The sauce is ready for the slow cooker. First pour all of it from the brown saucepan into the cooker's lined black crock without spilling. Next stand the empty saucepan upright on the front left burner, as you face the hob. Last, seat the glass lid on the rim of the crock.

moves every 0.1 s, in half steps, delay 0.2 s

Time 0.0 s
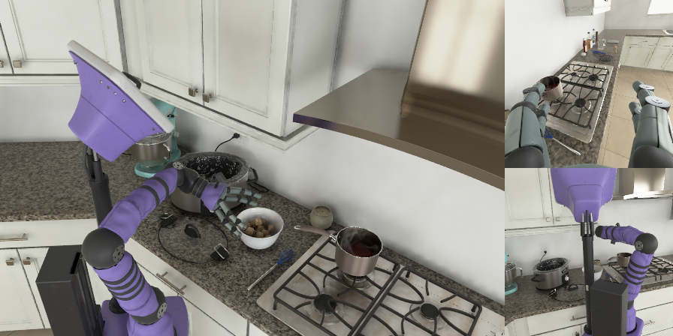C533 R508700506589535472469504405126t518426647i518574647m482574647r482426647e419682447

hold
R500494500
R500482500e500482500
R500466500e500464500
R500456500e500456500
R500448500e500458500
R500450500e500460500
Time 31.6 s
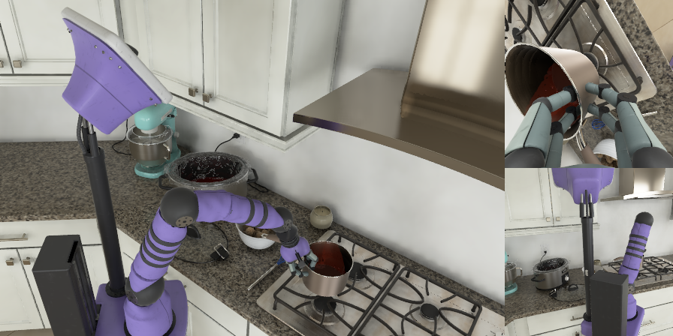C533 R557756503539591510412541476000t519488645i518502644m482504644r482490647e466662462

R498516500t501525485i498475485m498467475r498533479
R498508500i498475485m498467475r498533479
Ri498475485m498467475r498533478
Ri498475485m498467475r498534478
R498496502i498475485m498467475r498534478
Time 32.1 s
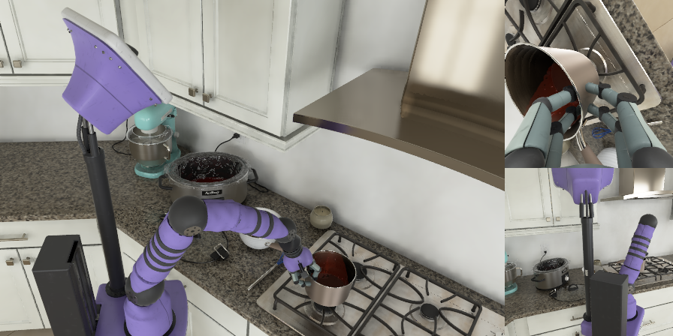C533 R559763500539592510411540477000t519488645i518502644m482504644r482490647e470665459

Ri498475485m498467475r498534478
Ri498475485m498467475r498534478
Ri498476486m498467476r498534478
Ri498476486m498467476r498534478
R500496502i498476486m498467476r498534478
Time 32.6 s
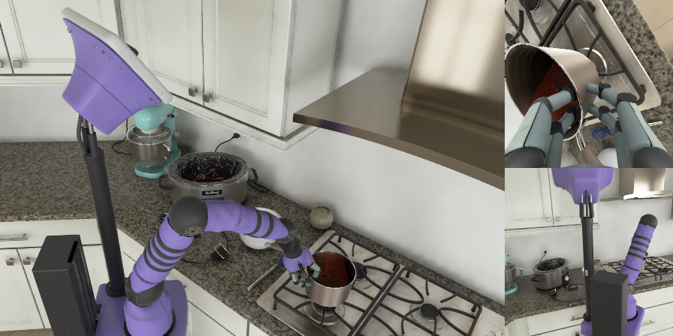C533 R559763500539592510411540477000t519488645i518502644m482504644r482490647e470665459

Ri498476485m498467475r498534477
Ri498476486m498467476r498534477
Ri498476486m498467476r498534477
R498494500i498476486m498468476r498534477
Ri498476486m498468476r498534477
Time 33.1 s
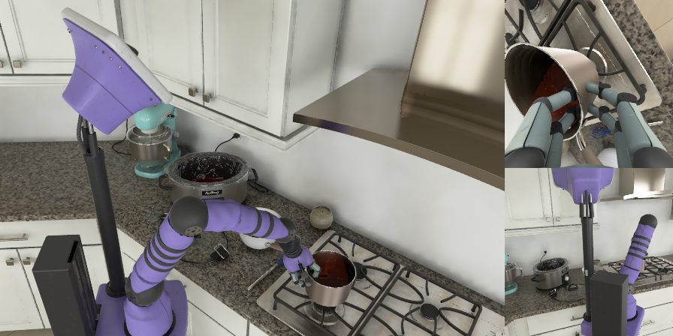C533 R559763500539592510411540477000t519488645i518503644m482504644r482490647e470665459

Ri498476486m498468476r498535477
Ri498476486m498468476r498535477
Ri498476486m498468476r498535476
Ri498476486m498468476r498535476
Ri498476486m498468476r498535476
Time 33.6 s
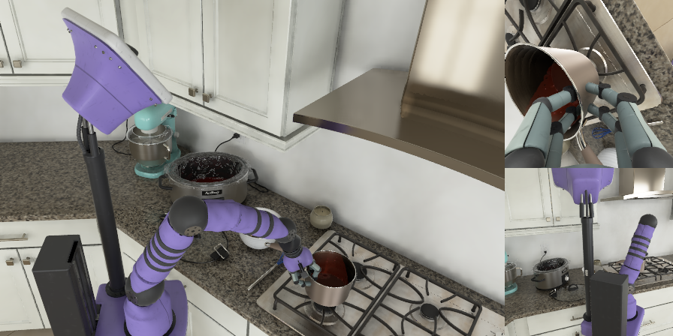C533 R559763500539592510411540477000t519488645i518503644m482504644r482490647e470665459

Ri498476487m498468477r498535476
Ri498477487m499468477r498535476
Ri498477487m499468477r498535476
Ri498476487m499468477r498535476
Ri498476487m499468477r498535476
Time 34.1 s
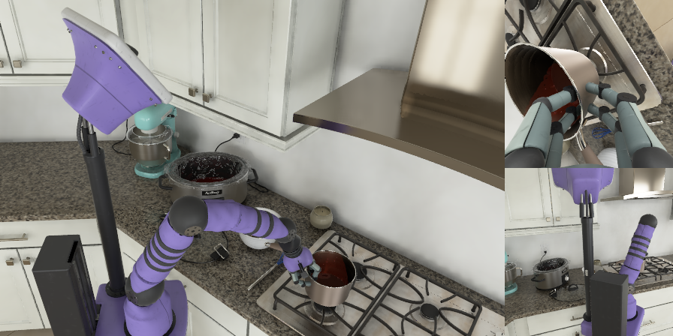C533 R559763500539592510411540477000t519488645i518503644m482504644r482490647e470665459

Ri498477486m499468477r498535475
Ri498477486m499468477r498535475
R498498500i498477486m499468477r498535475
R498502500i498477486m499468477r498535475
R498506502i498477487m499468478r498535475
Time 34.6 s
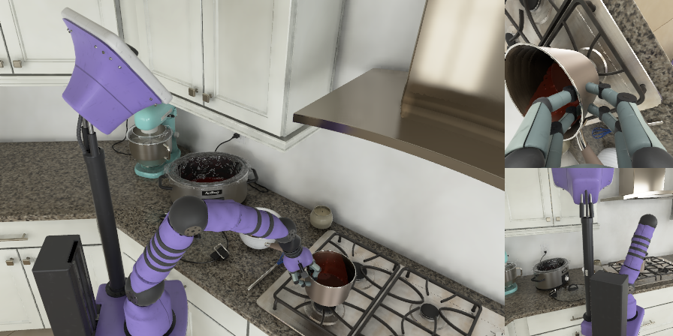C533 R559763500539592510411540477000t519488645i518503644m482504644r482490647e470665459

R496512501500500498500t501526485i498477487m499468478r498536475
R496516501i498477487m499468478r499536475
R496518501i498477487m499468478r499536475
R496516501500500500500i498476486m499468477r499536474
R496512501i498477486m499468477r499536474
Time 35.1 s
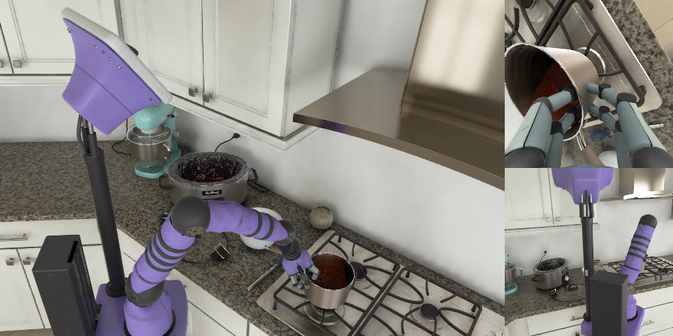C533 R558767501539592509411540477000t519489645i518503644m482504644r482490647e472665460

R498506502i498477486m499468477r499536474
R500502500i498477486m499468477r499536474
R500504498500500500500t500517491i499484492m499478487r499525485
Rt500504498i500496498m500494497r500507497
Rt500499500i500501500m500501500r500499500
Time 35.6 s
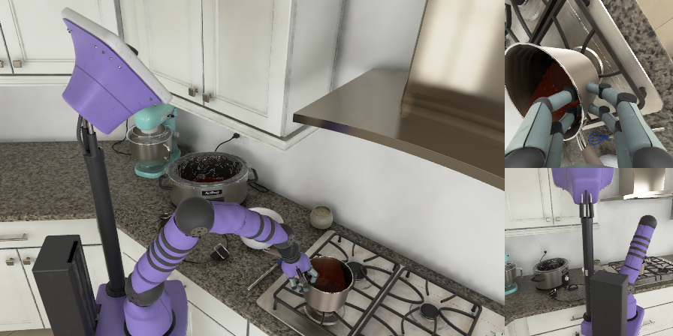C533 R558770501538592509411539477000t519489645i518503644m482504644r482490647e474666461

Rt500499500m500502501r500499500
Rt500499500i500502501m500503501r500499500
Rt500498499i500503500m500503500r500499499
Rt500493500i500511501m500511501r500492499
Rt500485500i500521501m500517501r500486498
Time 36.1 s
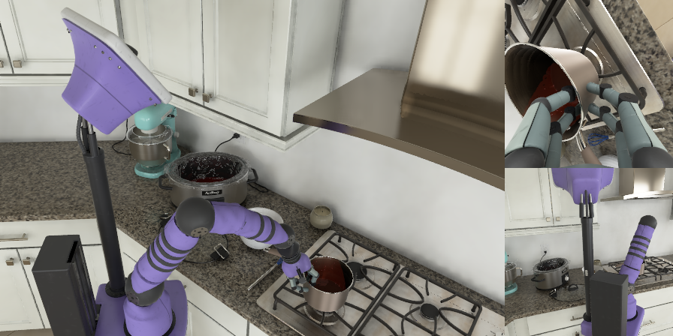C533 R558770501538592509411539477003t518486646i518504644m482506644r482487648e474666461

Rt500486501m500517502r500487500
Rt500493501i500512501r500492500
Rt500501501i500505501m500506501
hold
Rt500502500
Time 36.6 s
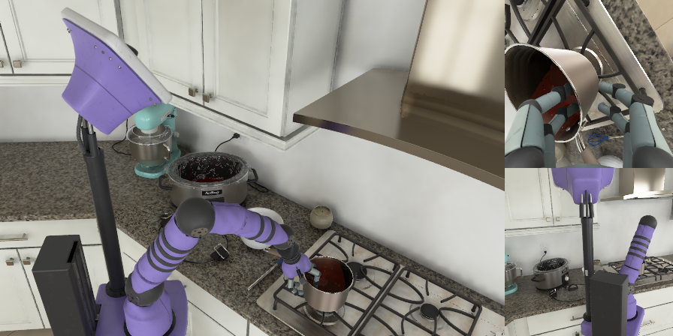C533 R558771501538592509411539477037t518471646i518524646m482523646r482475647e474666460

hold
hold
R500492500m500501500
R500482502
R500470500
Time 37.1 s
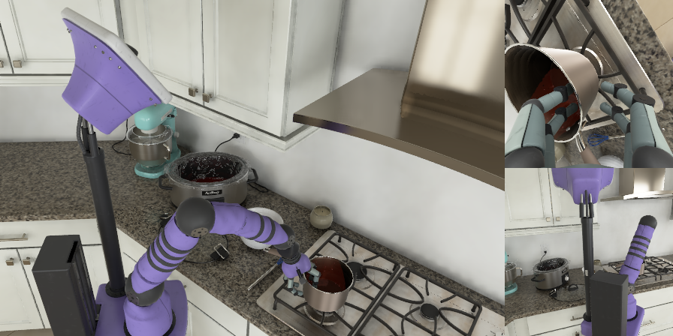C533 R558770501538592509411539477036t518474647i518526647m482525647r482474647e474666461

R500458500t500499500i500501500m500501500r500499500
R502444500
R500434502
R492436508500498498500e471490493
R482442516e472492488
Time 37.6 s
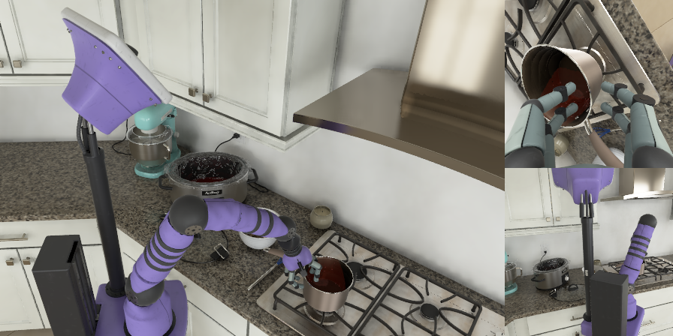C533 R558759501538592509411539477037t518473647i518526647m482527647r482473647e468663460

R470456524497496497500e471490491
R455468535495492497500i500501500e465486502
R440482548493490494500e456484513
R428492555494490492500e456486513
R423496560494488492500e455486518
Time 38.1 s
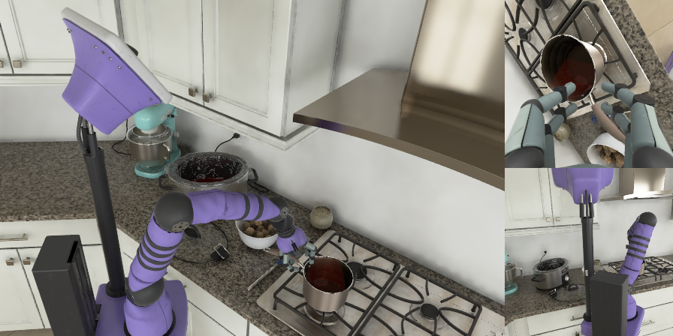C533 R550746508541591508413541472038t518473647i518527647m482527647r482473647e458660460

R420498562494488492500e450484530
R418502563493488494500
R423502559493488494500
R453500535495492497500e501502488
R485498511498496500500e529510470
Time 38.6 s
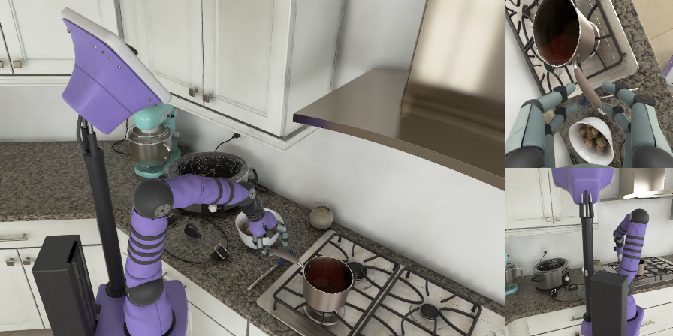C533 R530745523546588507420545461039t518473647i518527647m482527647r482473647e447657466

Re544514459
Re549518458
Re552522459
Re557526457
Re560530460
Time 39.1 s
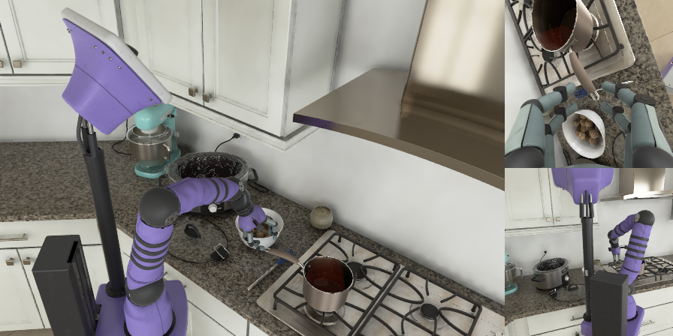C533 R524745528547588507422545456039t518473647i518527647m482527647r482473647e454659458

Re562534463
Re563540465
Re565544467
R498500502t500499500m500501500r500499500e565546474
R470500522497496497500e538520504
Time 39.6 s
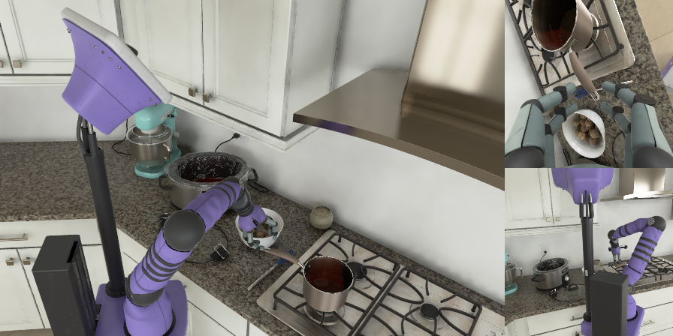C533 R524745528547588507422545456039t518473647i518527647m482527647r482473647e471668447

R438500548494490492500e502486544
R418500562492488492500
R418500563492488492500
R420502562494488492500
R418504562494488492500
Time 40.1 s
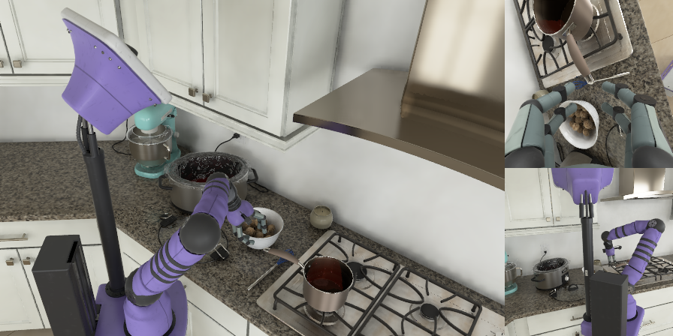C533 R511745538551586506428547449039t518472647i518527647m482528647r482472647e476668457

R419506560493488494500
R421508560493488494500e465480582
R425512559494488492500e469486581
R428518555493488494500e458488579
R433518552493488494500e457492572
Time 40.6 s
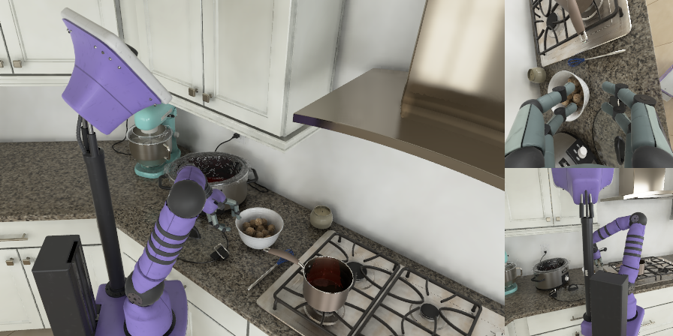C533 R489747556557582506438548438040t518472647i518527647m482528647r482472647e465661479

R436516549495490495500e484504570
R438518548495490495500
R433522552493488494500
R423524559493488494500
R420524562494488492500
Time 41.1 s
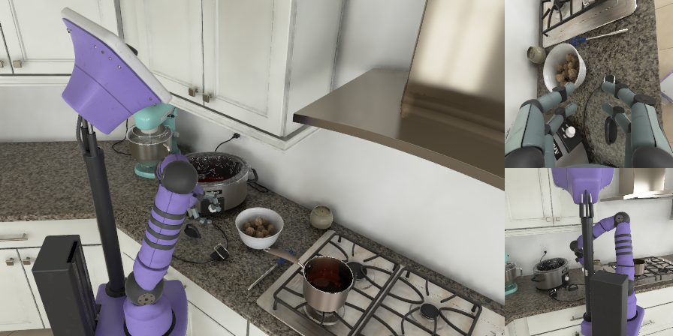C533 R473752568561579507446547430040t518472647i518527647m482528647r482472647e461662496

R421524560494486492500
R421524558494486492500e484550597
R426524555494488492500
R438520548495490495500
R448514538497492495500
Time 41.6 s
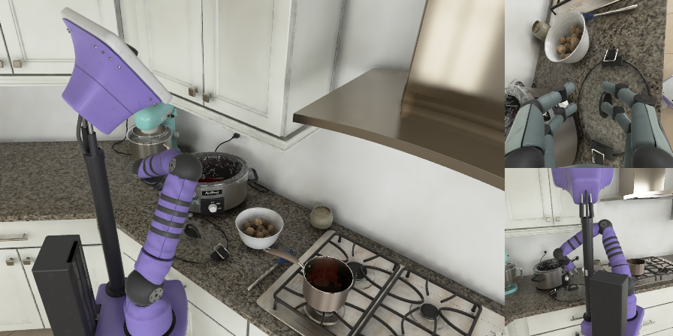C533 R452758585565575509458545421040t518472647i518527647m482528647r482472647e460673524

R465510527497494497500
R478508517498496498500
R490504508
hold
hold
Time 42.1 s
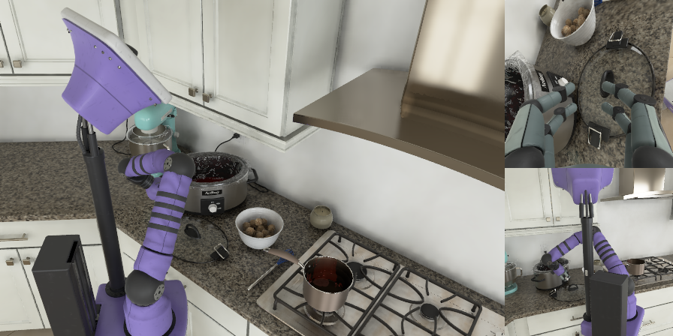C533 R439763595568572510466544417040t518472647i518527647m482528647r482472647e452682538

R500506498t500502500i500498500m500498500r500502500
R503514497t500504499i500494499m500494499r500506499
R507526495t500502500i500498500m500498500r500502500
R510536494500498500500t500505500i500495500m500495500r500505500
R510546492r500504500
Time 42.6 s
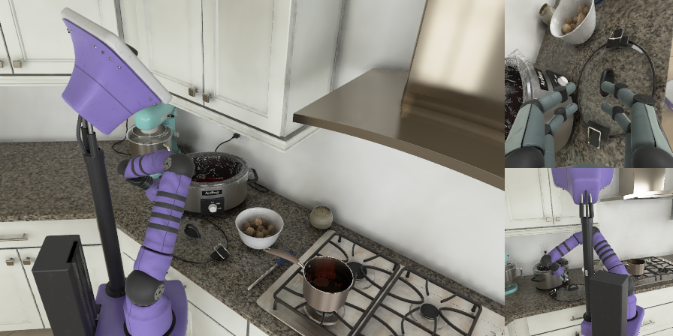C533 R439764595568573510466544417036t518474647i518526646m482526647r482474647e453682539

R512550490t500501500i500498500m500498500r500502500e515522516
R514550493t500506498i500490497m500490497r500510497
R518546494t500501500i500499500m500499500r500501500
R519538496t500505499i500493498m500493498r500507498
R520530501t500499501i500503501m500503501r500497501
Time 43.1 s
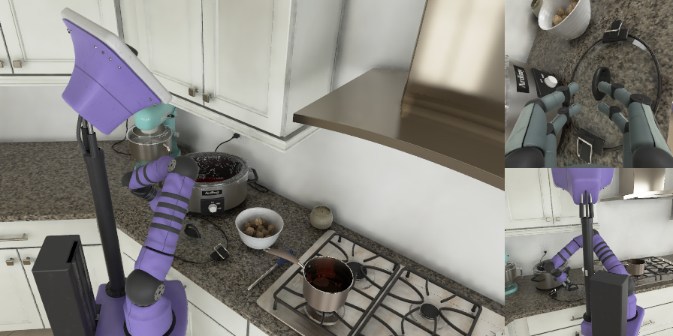C533 R443778593568572511467544417022t518480646i518518645m482518645r482482645e456688543

R522528503i500503501m500503501r500497501
R524526503
R520522502m500502501
R516518502
R512512501
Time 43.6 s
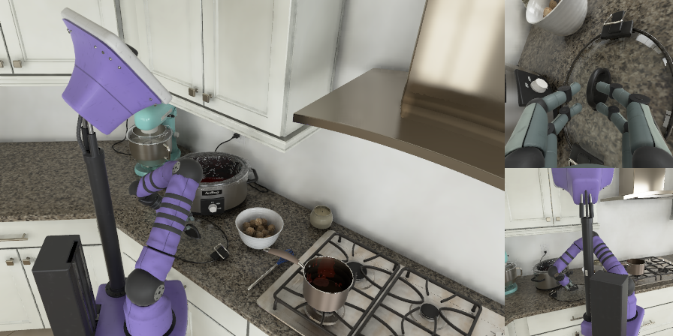C533 R449786593568572511466544417024t518480646i518520646m482520646r482480646e459692545

R508508502
R506506501
Rm500504501
R504504501500500500500t500505500i500496500m500503501r500505500
hold
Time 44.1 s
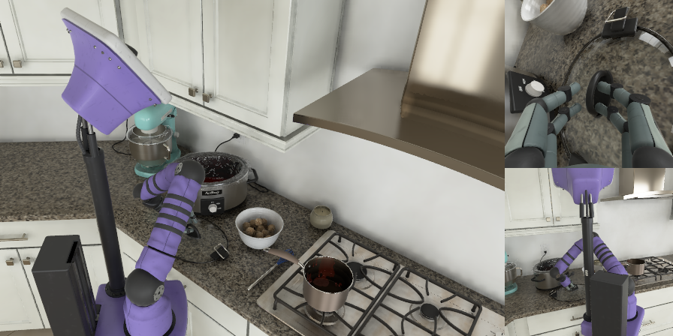C533 R451789593568573511467544417024t518480646i518520646m482517645r482480646e460692545

Ri500495500m500504502
Rt500505500i500501500m500504502r500505500
R502502502i500501500r500505500
Rt500505500r500505500
Rt500505500r500505500
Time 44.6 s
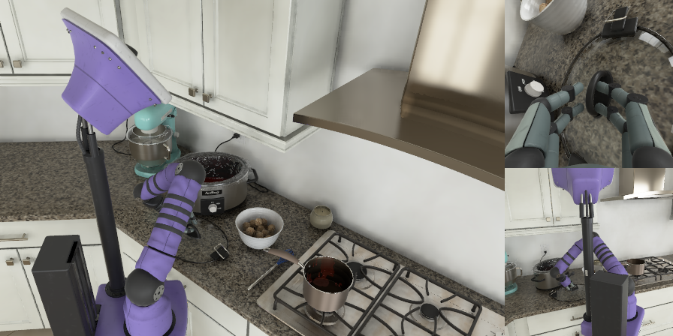C533 R451789593568573511466544416017t518486646i518518647m482517645r482485646e460692545

Rt500505500r500505500
Rt500505500r500505500
Rt500504500r500505500
R502504500t500503499i500493498m500497500r500505498
Rt500509494i500482493m500486495r500514492
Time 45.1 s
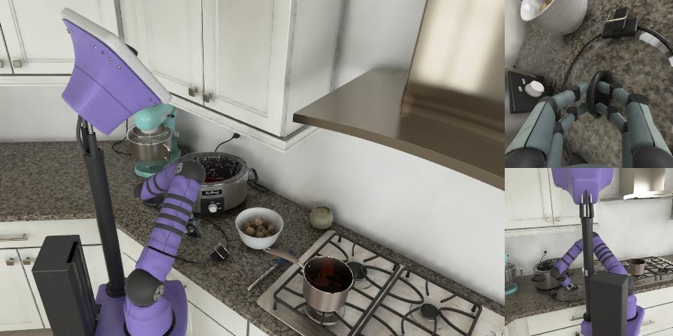C533 R451789593568573511466544416011t518493647i518520647m482517645r482492647e460692545

Rt500516490i500473488m500477490r500523486
Rt500517490i500473488m500476490r500524485
R500498502i500475489m500478491r500523486
R500492502m500479491
R500484502
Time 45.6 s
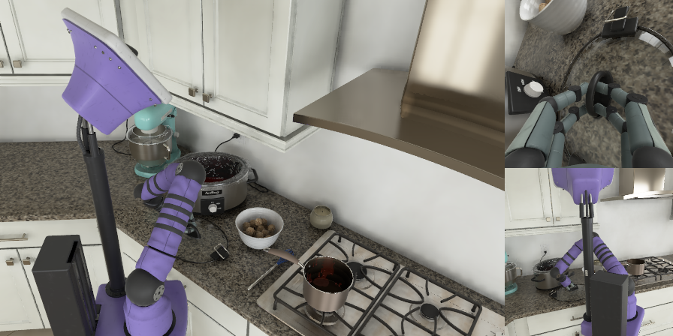C533 R452789593568573511466543416005t518495645i518516645m482514644r482495645e460693545

R500474498
R500464492
R499456485e505474477
R501456480i500475488r500517490e506474475
R503464476r500514492e502474474
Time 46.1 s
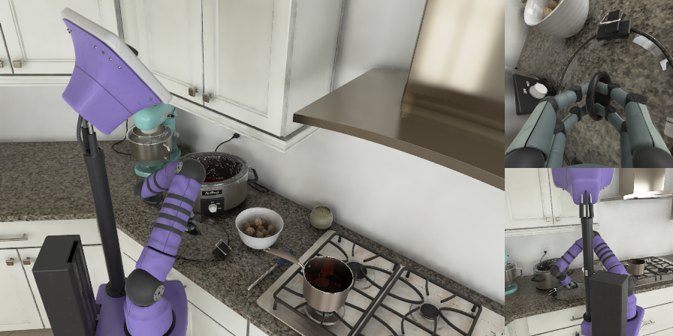C533 R452784592568573511466544417004t518496645i518516646m482512644r482500643e461688541

R502472480m500485493r500515490e499478477
R502480484m500483492e500484484
R500488490e498492491
Re499496496
R498494500
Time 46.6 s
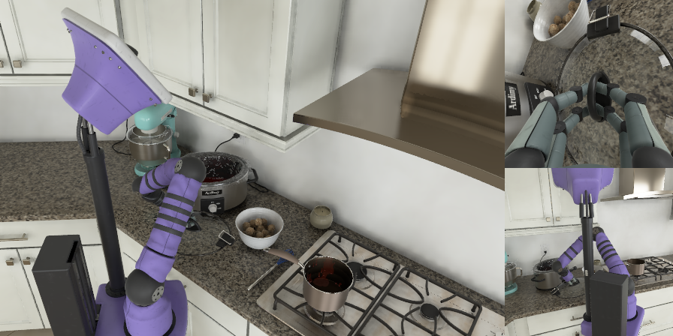C533 R453777587568573511466544417002t517497645i518514645m482511644r482501642e462683536

hold
hold
R498488498
R499478496
R500466492
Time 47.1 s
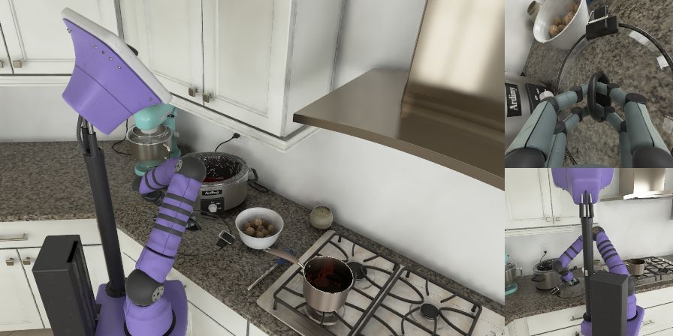C533 R453777587568573511466544417002t517497645i518514645m482511644r482501642e462683536

R500456490
R501442488
R501430488
R500424490500498500500
R500422492500496500500
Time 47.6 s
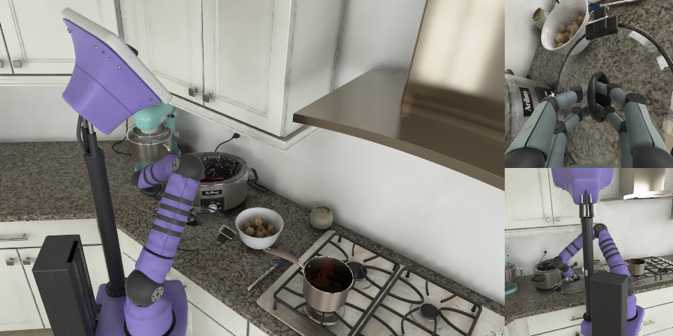C533 R453765585568573511466544417002t517497645i518514645m482511644r482501642e460675526

R499422494498494498500t501514492i499477489r500516490e492470453
R498422498498494498500i499477489
R501428506500494500500i499477489
R501436515500490500500i499477489
R502450527500488500500i498477489
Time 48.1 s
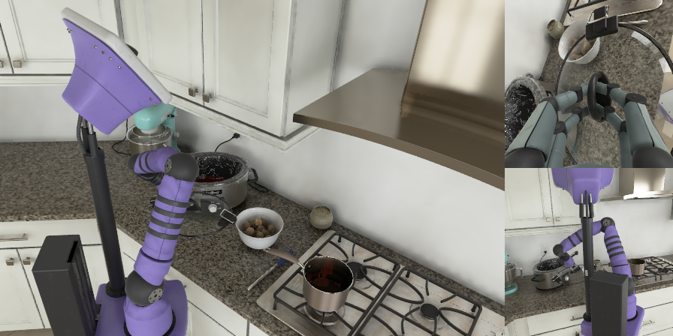C533 R453747584567573514470543415002t517497645i518514645m482511644r482501642e458667515

R505462542500486498500i498477489
R507476559500482498500i498477489
R507486569500478500500i498477489
R508492576500478500500i498477489e524528540
R509496578500478498500i498477488
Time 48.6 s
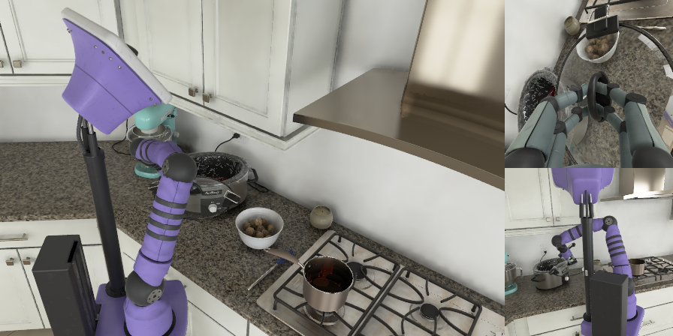C533 R455735596564573523483543412002t518497645i518515645m482511644r482501642e459668515

R509498580500478498500i498477488
R509496580500478500500i498476488
R509496578502478500500i498477489
R509496576502478498500i498477489
R506496571502482498500i498477488
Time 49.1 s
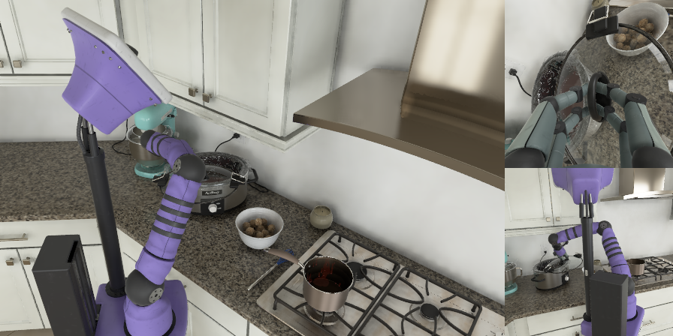C533 R457735616559573534499543410002t518497645i518514645m482511644r482501642e463675525

R505496569500484500500i498477488
R506494565500486500500i498477488
R509494561502488498500t502513492i498476488
R507494561502488498500i497476489
R505496559502488500500i497477489
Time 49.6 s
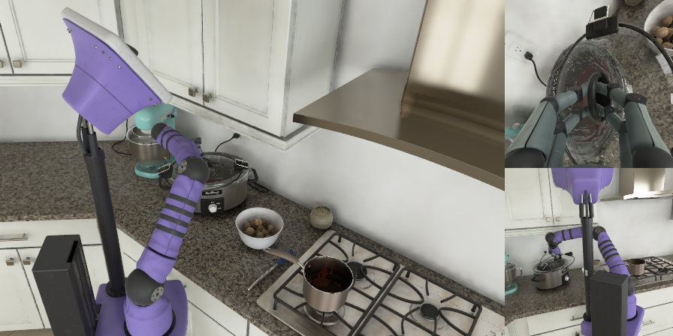C533 R460736639552573544515543411002t518497645i518514645m482511644r482501642e464686537

R506496557502490500500i497476488
R504494554500492498500i497476488
R502494546500492498500i497476488
R502494535502492500500i497476488
R505494524i497476488
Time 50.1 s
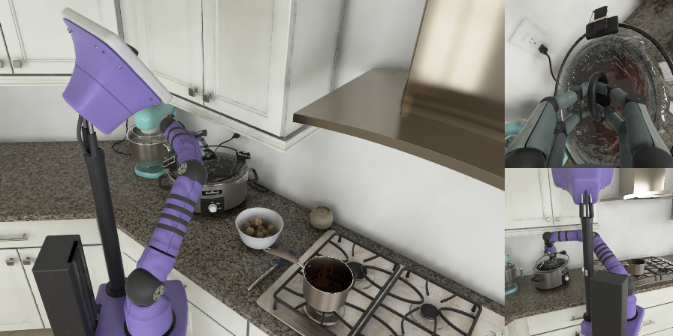C533 R462736654548573549523543413002t518497645i518515645m482511644r482501642e461694546

R501494515500498498500i497476488
R497494505500498498500i497476488
Ri497476488
Ri497476488
Ri497476488
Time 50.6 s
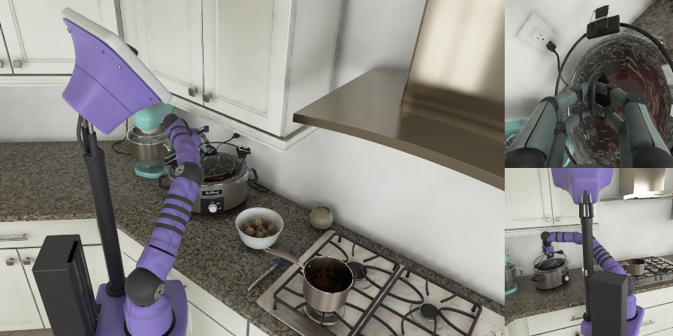C533 R463736661546573551526543414002t518497645i518515645m482511644r482501642e459698550

Ri497476488
Ri497476488
Ri497476488
R499494496i497476488
Ri497476488
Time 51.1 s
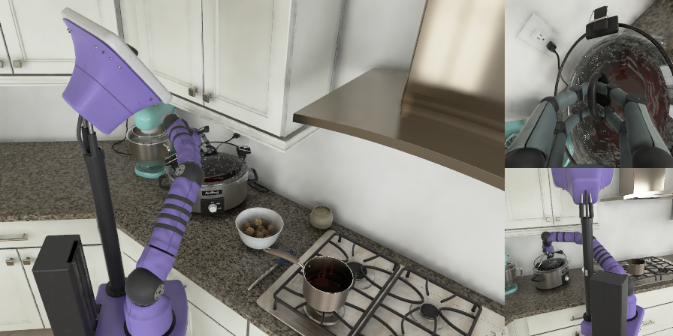C533 R463736661546573551526544414002t518497645i518515645m482511644r482501642e459698550

Ri497476488
Ri497476488
Rt501513493i498476488
Ri498476488
R498498498498500500500i498476488
